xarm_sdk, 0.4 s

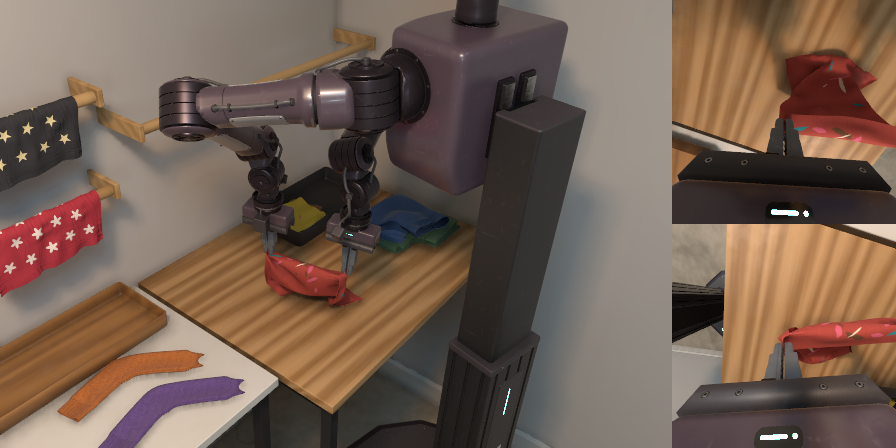R 225 117 957, 6 7 -100, 88 47 8, 3. L 399 211 957, 6 -5 -100, -88 -47 -3, 2. Base. Camera -626 895 1822, 63 -55 -54, -64 -77 3
right.set_servo_cartesian([224.6, 117.4, 957.2, 175.3, -1.8, 118.6])
right.set_gripper_position(21)
left.set_servo_cartesian([398.6, 210.8, 956.5, -178.1, -4.0, -61.8])
left.set_gripper_position(15)
base.move(0.0, 0.0, 0.0)

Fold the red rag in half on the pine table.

right.set_servo_cartesian([213.6, 139.2, 938.8, 175.8, -1.7, 118.5])
right.set_gripper_position(41)
left.set_servo_cartesian([387.5, 232.0, 937.5, -178.0, -4.0, -61.8])
left.set_gripper_position(0)
base.move(0.0, -0.1, 0.0)
